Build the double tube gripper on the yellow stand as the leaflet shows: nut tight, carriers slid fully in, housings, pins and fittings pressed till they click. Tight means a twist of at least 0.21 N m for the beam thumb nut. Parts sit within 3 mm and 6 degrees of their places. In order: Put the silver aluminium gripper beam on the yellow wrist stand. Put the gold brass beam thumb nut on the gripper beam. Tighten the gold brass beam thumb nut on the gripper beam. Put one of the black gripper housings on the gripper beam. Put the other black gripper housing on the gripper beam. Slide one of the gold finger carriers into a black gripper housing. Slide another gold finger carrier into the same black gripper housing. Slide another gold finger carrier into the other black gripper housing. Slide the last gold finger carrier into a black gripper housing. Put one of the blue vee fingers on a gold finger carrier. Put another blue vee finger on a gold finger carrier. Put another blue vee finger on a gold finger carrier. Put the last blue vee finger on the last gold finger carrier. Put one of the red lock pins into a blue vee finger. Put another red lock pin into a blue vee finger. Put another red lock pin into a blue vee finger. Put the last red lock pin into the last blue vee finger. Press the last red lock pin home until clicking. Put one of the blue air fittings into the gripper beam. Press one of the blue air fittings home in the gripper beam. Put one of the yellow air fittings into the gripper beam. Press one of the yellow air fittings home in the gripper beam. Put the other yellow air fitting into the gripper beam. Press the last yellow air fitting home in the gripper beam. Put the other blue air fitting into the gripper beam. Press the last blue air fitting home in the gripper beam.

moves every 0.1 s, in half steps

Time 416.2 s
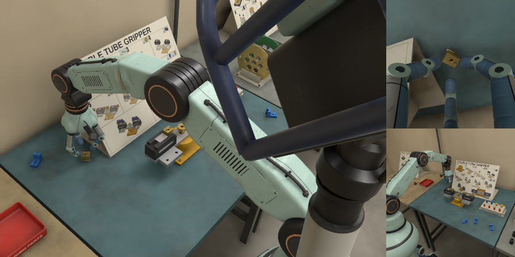C543 R438707443500600500401500489034t500475647i522512647m479513647e504611397

R503538497
R499534498500498500500
R499522498
R500506500
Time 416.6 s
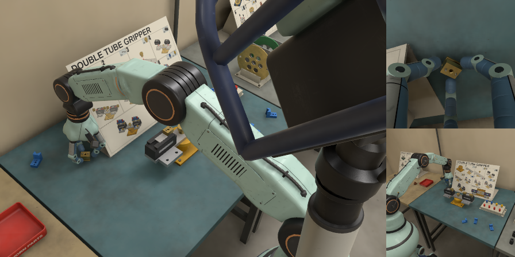C543 R438713443500600500401500488034t500475647i522512647m479513647e503614398

hold
Rt500505500i496498500m505497500
hold
Rt500505500i496498500m505497500
Rt500505500i496497500m505497500
